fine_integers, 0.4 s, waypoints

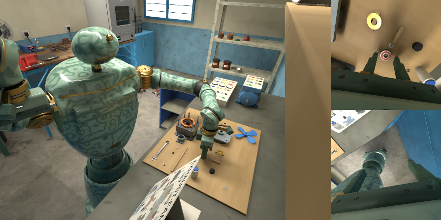R 318 -278 316, 0 0 -100, 0 -100 0, 110. L 522 244 44, 0 1 -100, 51 -86 -1, 42. Base. Camera 778 -272 633, -59 59 -56, 69 72 3
31807,-27770,31563,-31414,-9,23,11000,52172,24377,4370,-30226,-8305,-36,4181,0,0,0

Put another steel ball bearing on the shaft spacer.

31819,-27761,31562,-31415,-9,17,11000,52204,24291,3137,-30237,-8296,-49,4181,6,0,1
